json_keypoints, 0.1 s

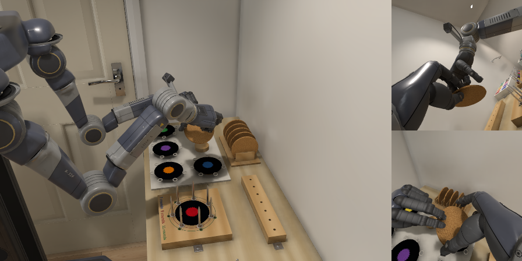R 539 74 192, -5 57 -82, 98 17 6, 96, tips 16 -12 123, 24 104 125, 6 106 125, -10 40 66, -21 39 60. L 519 106 198, 43 -82 -39, 1 43 -90, 1, tips 15 -37 124, 24 -53 126, 7 -53 125, -11 -42 56, -22 -41 51. Base. Camera 402 -830 704, 12 86 -50, 99 -15 -3
{"right": {"points": [545.1, 6.0, 290.9, 482.0, 64.0, 188.8, 596.1, 84.1, 195.7], "thumb": [15.5, -11.8, 123.2], "index": [23.8, 103.8, 125.0], "middle": [6.2, 106.1, 125.2], "ring": [-9.5, 40.0, 66.5], "little": [-20.9, 39.0, 59.6]}, "left": {"points": [468.2, 204.0, 244.6, 519.5, 110.7, 188.3, 519.3, 101.5, 207.4], "thumb": [15.2, -36.9, 123.9], "index": [23.6, -52.8, 125.8], "middle": [6.7, -53.5, 125.1], "ring": [-10.5, -42.1, 56.2], "little": [-21.9, -41.4, 50.7]}, "base": [0.0, 0.0, 0.000]}

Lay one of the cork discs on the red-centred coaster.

{"right": {"points": [545.2, 11.2, 281.9, 482.5, 69.9, 179.9, 596.6, 89.8, 187.2], "thumb": [15.3, -11.5, 123.5], "index": [23.9, 105.6, 124.7], "middle": [6.2, 106.2, 125.1], "little": [-20.9, 38.6, 59.8]}, "left": {"points": [468.3, 204.2, 244.2, 519.6, 110.6, 188.4, 519.4, 101.9, 206.5], "thumb": [16.0, -44.5, 121.3], "index": [22.8, -48.9, 124.0], "middle": [6.3, -50.5, 123.8], "ring": [-10.7, -42.3, 56.0], "little": [-21.5, -41.4, 50.7]}}
